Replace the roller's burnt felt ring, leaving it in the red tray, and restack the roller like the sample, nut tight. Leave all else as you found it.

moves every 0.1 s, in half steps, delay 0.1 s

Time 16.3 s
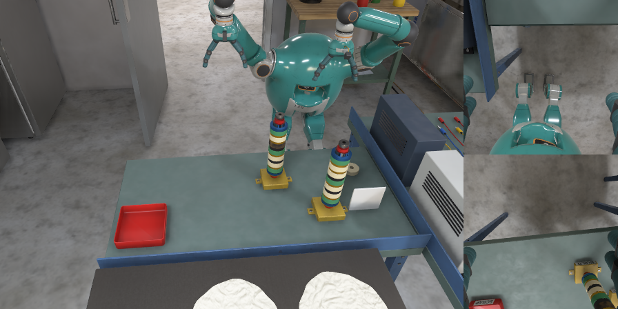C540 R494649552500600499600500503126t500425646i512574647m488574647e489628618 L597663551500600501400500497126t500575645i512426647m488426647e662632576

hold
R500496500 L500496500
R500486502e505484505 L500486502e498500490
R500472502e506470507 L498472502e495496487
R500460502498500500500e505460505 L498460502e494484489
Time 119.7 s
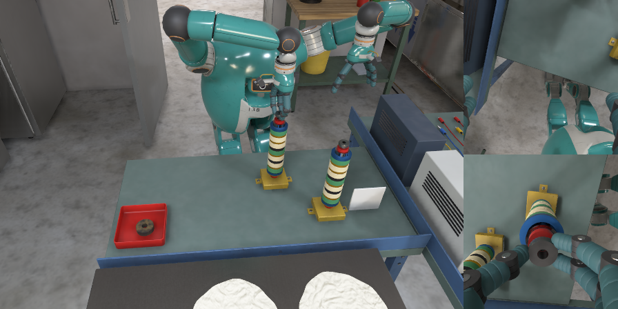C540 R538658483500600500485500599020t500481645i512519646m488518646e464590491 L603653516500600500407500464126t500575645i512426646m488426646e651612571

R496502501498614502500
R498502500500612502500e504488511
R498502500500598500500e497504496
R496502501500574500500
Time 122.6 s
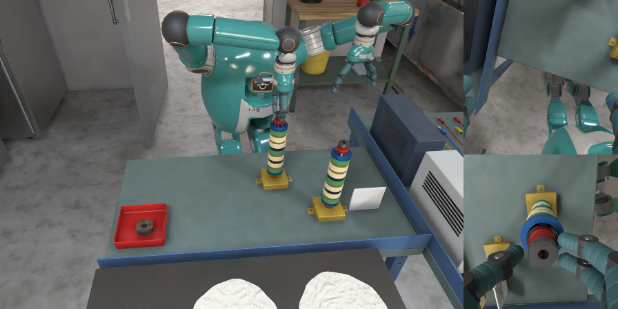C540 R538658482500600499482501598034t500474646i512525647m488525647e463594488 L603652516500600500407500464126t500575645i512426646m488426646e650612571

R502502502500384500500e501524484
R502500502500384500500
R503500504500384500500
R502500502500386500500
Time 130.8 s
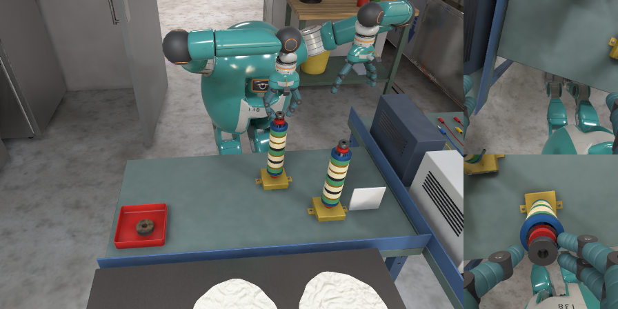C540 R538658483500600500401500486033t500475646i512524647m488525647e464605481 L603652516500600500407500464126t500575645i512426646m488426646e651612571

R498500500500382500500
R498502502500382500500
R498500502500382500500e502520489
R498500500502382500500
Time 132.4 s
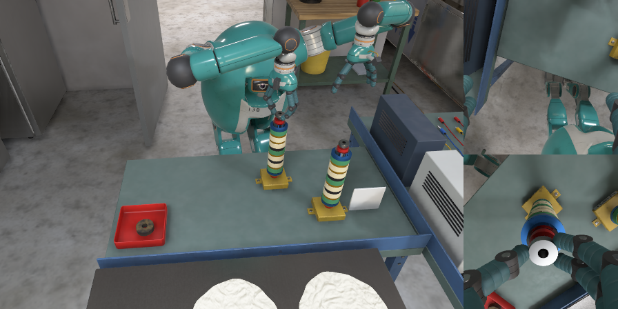C540 R537658483500600500581500441021t500481645i512520647m488519647e466619475 L603652516500600500407500464126t500575645i512426646m488426646e651612571

R502500502500598500500i500479492m500478491e496476509
R502500502500612500500i500480492
R502500502500618500500t500525488
R502500502500618500500e496476509
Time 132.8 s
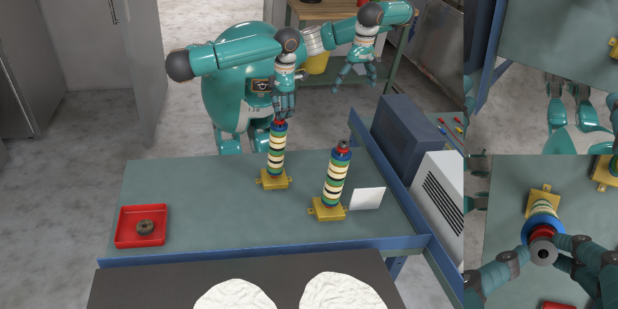C540 R538659484500600500528500404019t500482645i512519646m488518647e465615476 L602653516500600500407500464126t500575645i512426646m488426646e651612570

R502500500500618500500
R504500499500618500500
R502500500500620500500e497474513
R502500498500618500500
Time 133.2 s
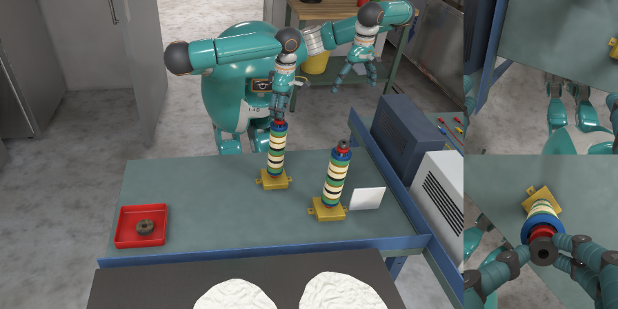C540 R538659484500600500445500417019t500482645i512519646m488518647e464611478 L603652516500600500407500464126t500575645i512426646m488426646e650612571

R502500498500618500500
R502500498500618500500e499474515
R500500498498618500500
R500498498498618500500
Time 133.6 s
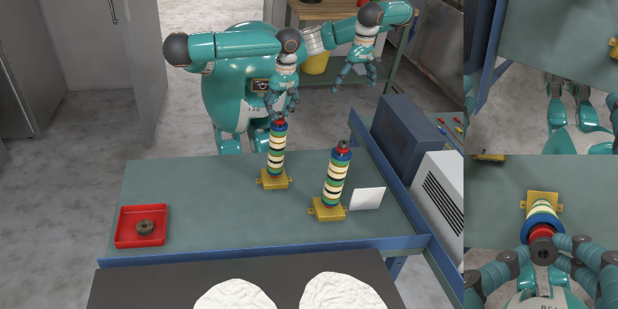C540 R538659483500600501401501488019t500482645i512519646m488518647e464605481 L603653516500600500407500464126t500575645i512426646m488426646e651612571

R499500496500618500500e499474516
R497500496500618500500
R498498498500618500500
R498500498498618500500
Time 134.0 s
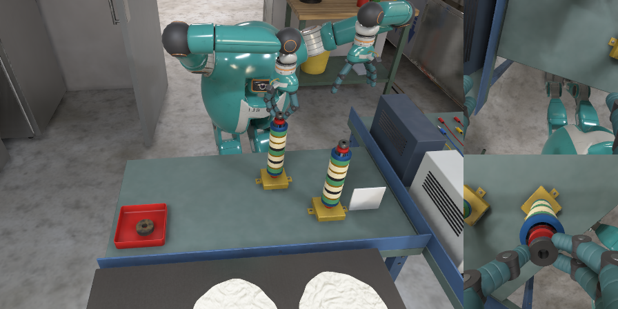C540 R538659483500600500427500568019t500482645i512519646m488518647e464599485 L603653516500600500407500464126t500575645i512426646m488426646e651612570

R498500498498618500500e498470521
R496500501500618500500
R496500501500618500500
R496500501500618500500e505472523
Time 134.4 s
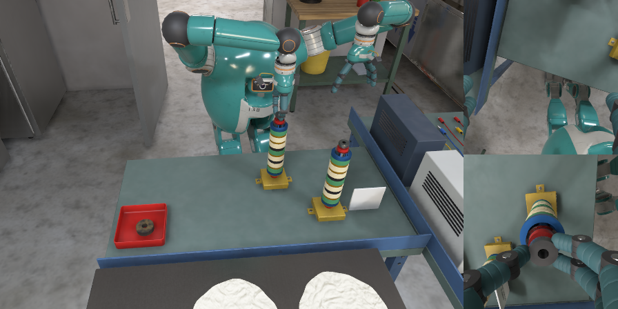C540 R538659483500600500505500600019t500482645i512518646m488518647e464594489 L603652516500600500407500464126t500575645i512426646m488426646e650612571

R496500501498616502500
R498498502498608502500
R498500502500590500500
R498500500500560498500
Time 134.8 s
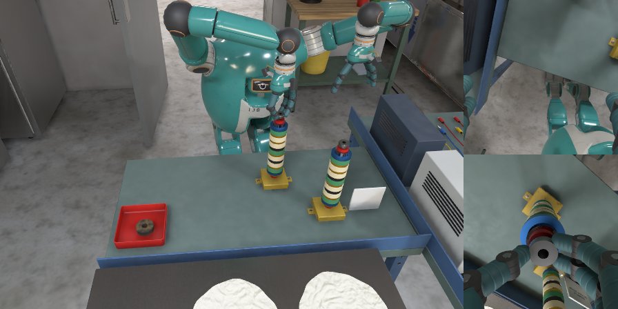C540 R538659483499600500578501563019t500482645i512519646m488518647e465588493 L603653516500600500407500464126t500575645i512426646m488426646e651612571

R498498500500526500500
hold
hold
R498500500500500500500
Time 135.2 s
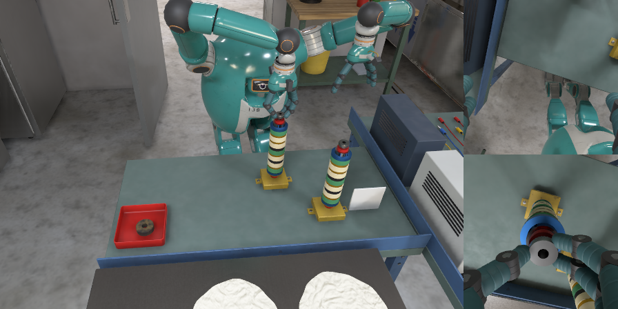C540 R537659483500600500592500540019t500482645i512519646m488518647e465587495 L603653516500600500407500464126t500575645i512426646m488426646e651612571

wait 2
Rt500513495i500489497m500489496
R500498500t500499500i500499500m500499500
Rt500498500i500501500m500501500
Rt500498500i500502500m500502500
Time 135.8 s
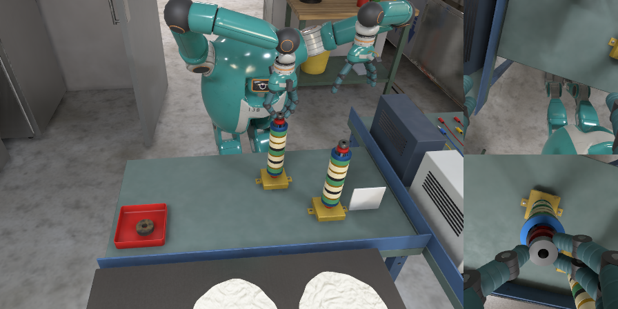C540 R537659483500600500592500540022t500481645i512520647m488520647e465587495 L603652516500600500407500464126t500575645i512426646m488426646e651612571

Rt500497500i500503500m500503500
Rt500496500i500504500m500504500
Rt500496500i500504499
Ri500502500
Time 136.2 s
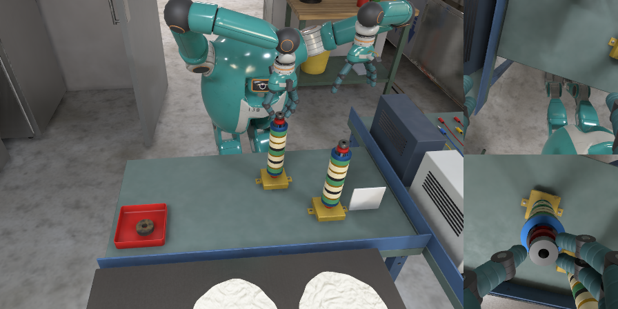C540 R537659483500600500592500540030t500477645i512523647m488523647e465587495 L603652516500600500407500464126t500575645i512426646m488426646e650612571

hold
Rt500499500
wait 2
R500500500500484500500
R500500500500458500500e499506494
R500500498500428500500
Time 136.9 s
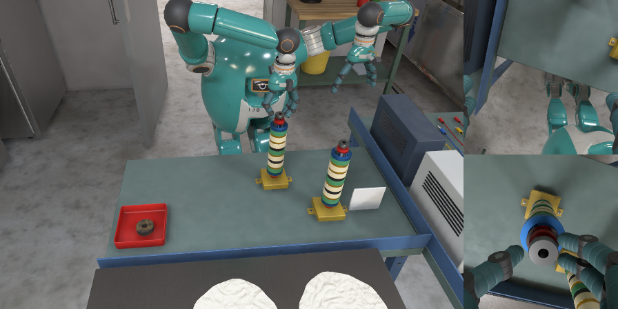C540 R537659483500600500590500544033t500475645i512525647m488525647e465587494 L603652516500600500407500464126t500575645i512426646m488426646e651612571

R502500498500402500500
R502502498500386500500
R502500500500382500500e495526478
R502500500502382500500
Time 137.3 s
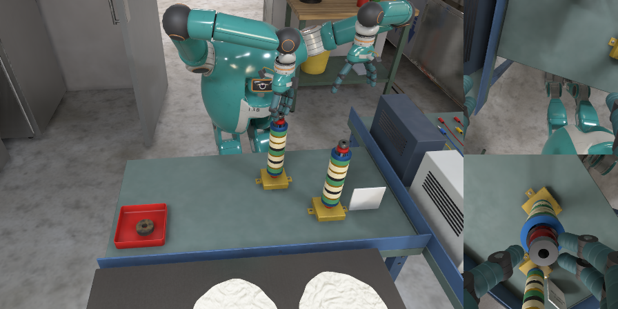C540 R538659482500600499544500590033t500475645i512525647m488525647e464592490 L603652516500600500407500464126t500575645i512426646m488426646e651612571

R502500502502382500500
R502500500500384500500e502526481
R502500502500382500500
R502500502500382500500e501522485
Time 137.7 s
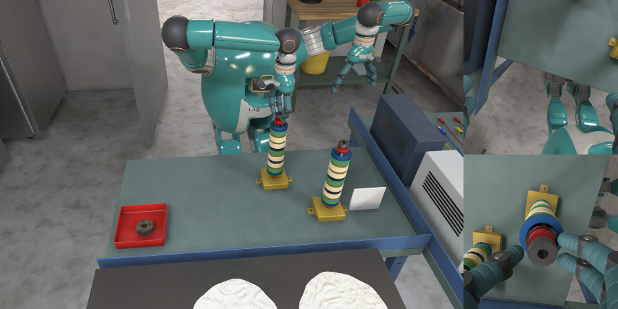C540 R538659482500600500460500592033t500475645i512525647m488525647e463597486 L603653516500600500407500464126t500575645i512426646m488426646e651612571

R502500502502382500500
R502500502500382500500
R501500504500382500500e501520487
R501500504500382500500
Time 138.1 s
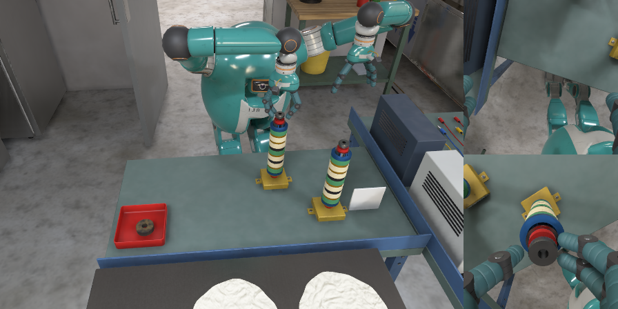C540 R538658483500600500404500529033t500475645i512525647m488525647e464603482 L603652516500600500407500464126t500575645i512426646m488426646e651612570

R499500504502382500500
R498502502502382500500
R498500500500382500500e502520489
R498500500500382500500
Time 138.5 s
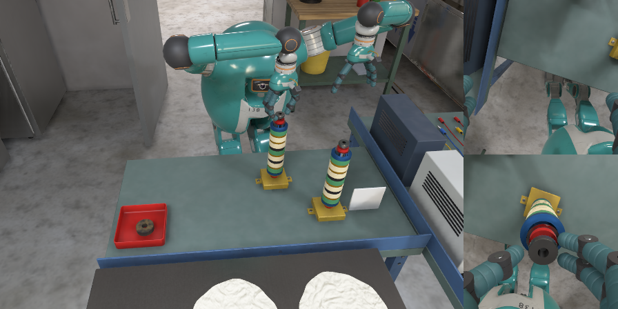C540 R538659484500600500416500446033t500475645i512525647m488525647e464608479 L603652516500600500407500464126t500575645i512426646m488426646e651612571

R498500502500382500500
R498502500502382500500e504526489
R498500500502382500500
R498500498500382500500
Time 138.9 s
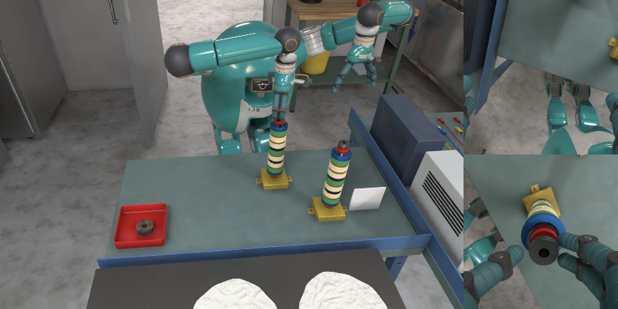C540 R538659484500600500487500401033t500475645i512525647m488525647e465613477 L603653516500600500407500464126t500575645i512426646m488426646e651612571

R498500500500382500500e504522491
R500500498500394500500t500505500i500494500m500494500
R498500498500412500500
R500500500500440500500i500494499m500494499
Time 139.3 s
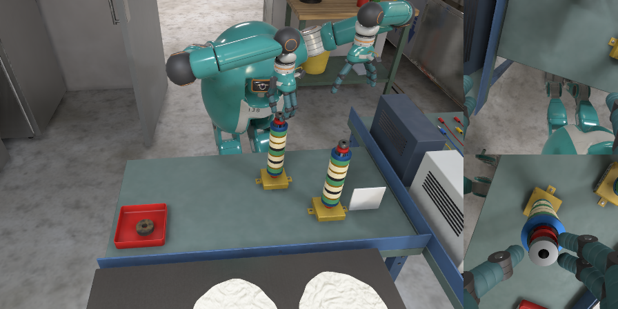C540 R537659484500600500565500424031t500475645i512524647m488524647e466618475 L603653516500600500407500464126t500575645i512426646m488426646e651612570

R500502500500472500500t500505500i500494499
R500500500500492500500i500499499m500499499
Rt500504499i500496499m500496499
R500500502500516500500t500513494i500489496m500488496e501490504
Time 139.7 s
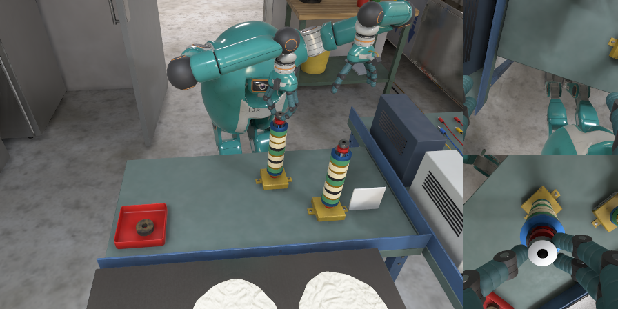C540 R537659483500600500583500445023t500480646i512520647m488520647e466620474 L603652516500600500407500464126t500575645i512426646m488426646e651612570

R500502502500544500500t500522490i500480493m500480493
R500500502500574500500t500524488i500479492m500478492
R502500502500598500500t500524488i500479492m500478491
R502500502500612500500e496476509
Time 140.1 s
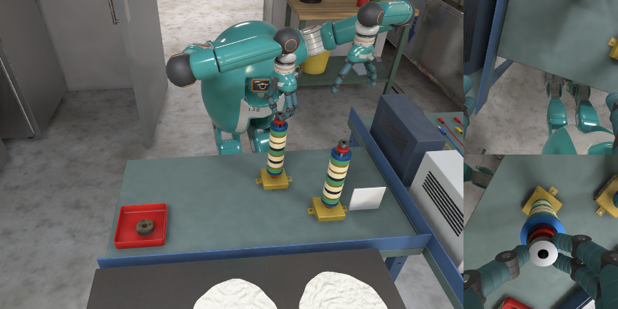C540 R537659483500600500563500423020t500482645i512518646m488518646e465618475 L603652516500600500407500464126t500575645i512426646m488426646e650612571

R502500502500618500500i500480492m500479492
R502500502500620500500
R502500500500618500500e496476509
R502500500500618500500
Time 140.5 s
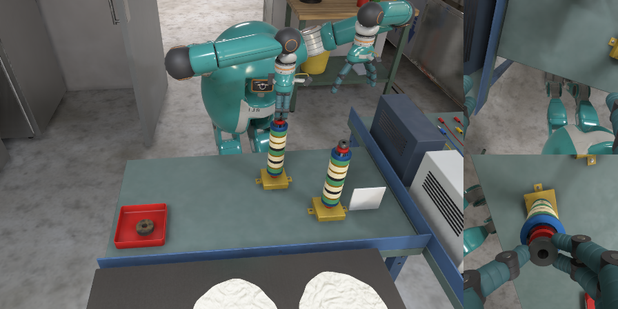C540 R538659484500600500484500401019t500482645i512518646m488518646e465613477 L603653516500600500407500464126t500575645i512426646m488426646e651612570

R502500500500616500500e495474513
R502500500500618500500
R502500498500618500500
R502500498498618500500e497472515
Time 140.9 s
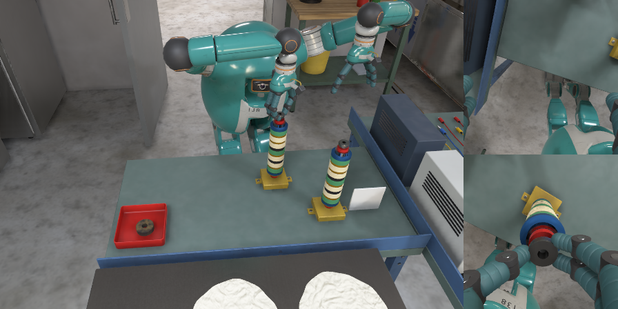C540 R538659483500600500414500448019t500482645i512518646m488518646e464608480 L603653516500600500407500464126t500575645i512426646m488426646e651612570

R500500498498618500500
R500500498500618500500
R500500498500618500500e497476515
R500500498500618500500
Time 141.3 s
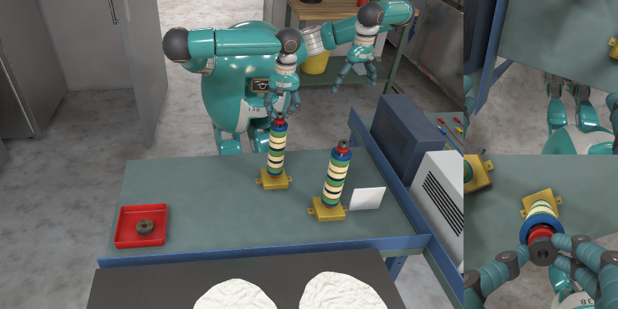C540 R538659483500600500405500531019t500482645i512518646m488518646e464603482 L603652516500600500407500464126t500575645i512426646m488426646e650612571

R498500498498618500500
R498500498498618500500e500470520
R498500498498618500500
R498500498500618500500
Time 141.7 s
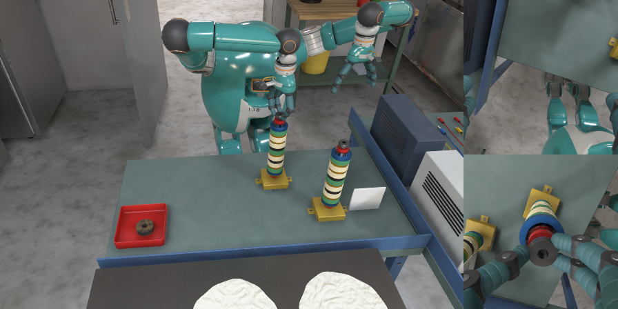C540 R538659483500600500463500593019t500482645i512518646m488518646e464597486 L603652516500600500407500464126t500575645i512426646m488426646e650612571

R496500499500618500500
R496500501498618500500e501468526
R498500500498618500500
R498500500500608500500
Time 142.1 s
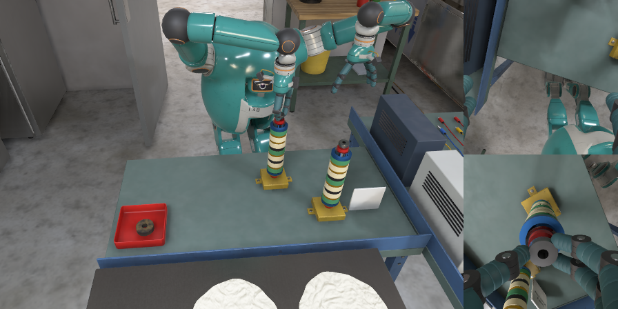C540 R538659483500600500546500589019t500482645i512518646m488518646e464591491 L603653516500600500407500464126t500575645i512426646m488426646e651612571

R498500500500588500500
R498500500500560502500
R498500500500528502500
hold
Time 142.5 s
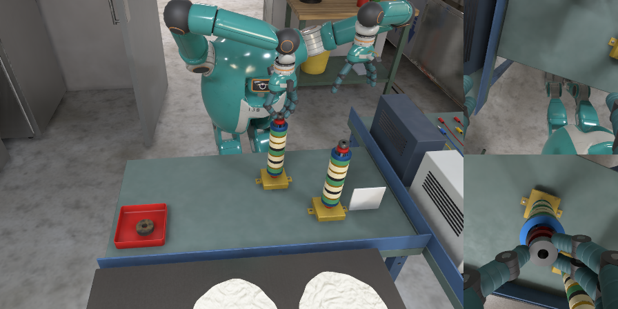C540 R537659483500600500591500542019t500482645i512518646m488518646e465587494 L603652516500600500407500464126t500575645i512426646m488426646e650612571

hold
Rt500518492i500485494m500484494
Rt500506498i500495499m500494499
Rt500499500i500501500m500501500
Rt500498500i500502500m500502500
Rt500497500i500503500m500503500
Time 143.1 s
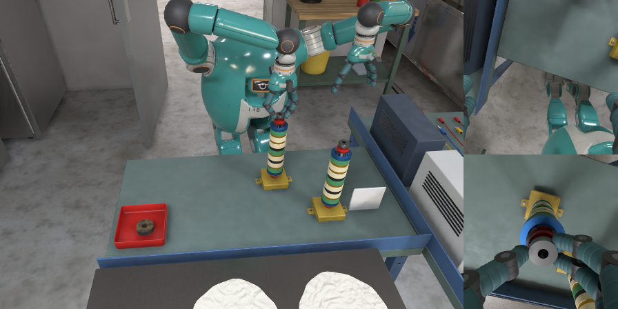C540 R537659483500600500592500540023t500480645i512520647m488520647e465587494 L603652516500600500407500464126t500575645i512426646m488426646e651612571

R500500500t500496500i500503500m500503500
Rt500497500
hold
Rt500499500i500501500m500502500
hold
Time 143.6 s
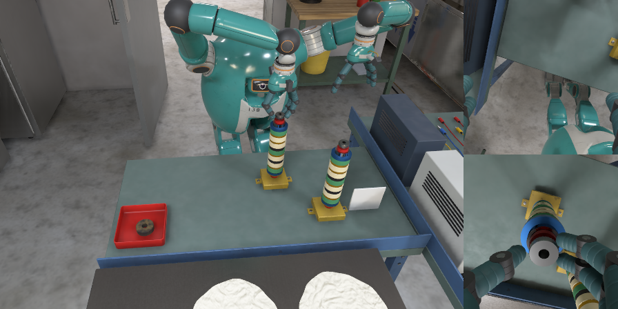C540 R537659483499600500592500540031t500476645i512524647m488524647e465587494 L603652516500600500407500464126t500575645i512426646m488426646e650612571

Rt500498501i500501500
hold
R500500500500496500500
R500500500500472500500
R500500498500442498500
R502500498500412498500e497518484
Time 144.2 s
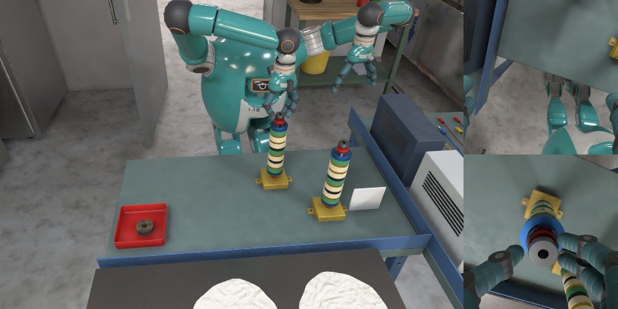C540 R537659483500600500585500552033t500474646i512524647m488525647e465588494 L603652516500600500407500464126t500575645i512426646m488426646e651612571

R502500498500392500500
R502500500500386500500
R502500500500384500500
R502500500500382500500e498524482
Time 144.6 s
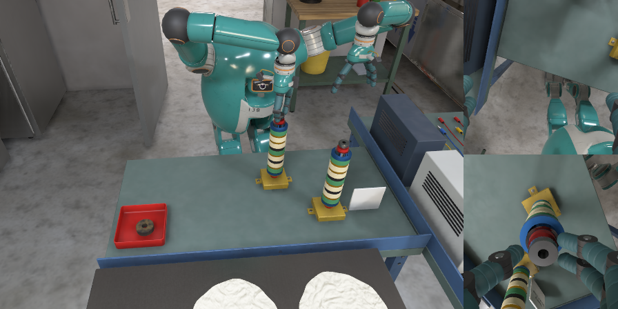C540 R538659483500600500524500597033t500474646i512524647m488525647e464593490 L603652516500600500407500464126t500575645i512426646m488426646e651612571

R502500500500382500500
R502500502502382500500
R502500502502382500500
R502500502500382500500e505522485
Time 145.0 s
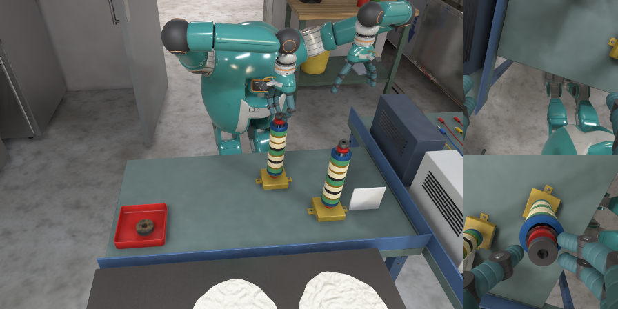C540 R538659483501600500441500581033t500474646i512524647m488525647e463599485 L603652516500600500407500464126t500575645i512426646m488426646e651612570

R502500502500382500500
R503500504500384500500
R500502502500382500500e503522487
R498500502500382500500
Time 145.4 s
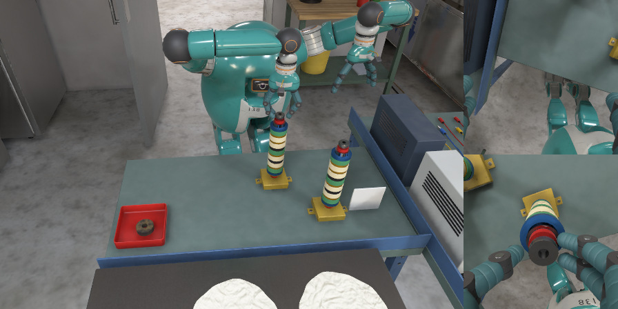C540 R539659483500600500400500508033t500474646i512524647m488525647e464604482 L603653516500600500407500464126t500575645i512426646m488426646e650612571

R498500502502382500500
R498502502502382500500
R500500502500382500500e504522489
R498500502500384500500
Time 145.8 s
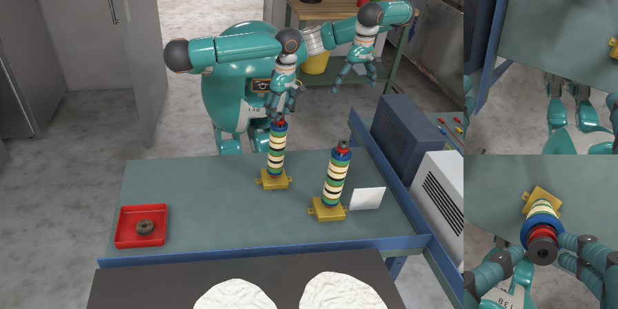C540 R538659483500600501430500429033t500474646i512524647m488525647e464610479 L603652516500600500407500464126t500575645i512426646m488426646e650612571

R498500502500384500500e502518491
R498500500502382500500
R498500498502382500500
R498500498500382500500e500520492
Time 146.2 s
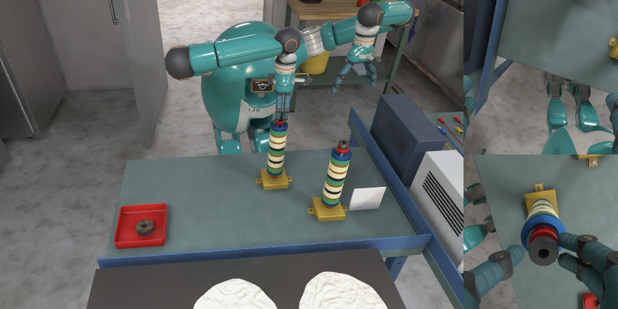C540 R538659484500600501509501400033t500474646i512524647m488525647e465614477 L603652516500600500407500464126t500575645i512426646m488426646e651612570

R498500498500386500500t500505500i500495500m500495500
R498500500500400500500t500506500i500494500m500494500
R498502500500424500500t500506500m500494500
R500500500500456500500t500506500i500494500m500494500
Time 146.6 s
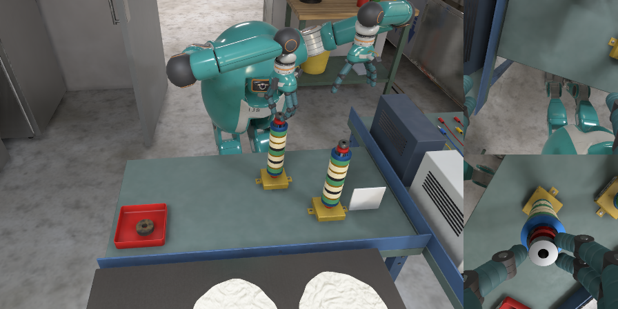C540 R537659484500600500576500435025t500479646i512521647m488521647e466619475 L603652516500600500407500464126t500575645i512426646m488426646e651612571

R500500500t500508497i500493498m500493498
Rt500523489i500481492m500482492
R500502500500506500500t500535479i500471486m500472486
R500500502500528500500t500535478i500471485m500471485
